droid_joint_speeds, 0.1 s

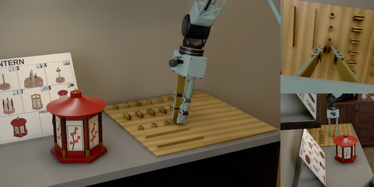R joints 4 41 95 14 45 -102, 849 0 38, 1 18 -98, 100 -4 0, 28. Torso joints 13. Camera -580 852 675, 86 -41 -31, -44 -90 0

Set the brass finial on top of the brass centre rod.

[-0.16, -0.17, -0.05, -0.39, 0.16, 0.38, 1.00, 0.000]
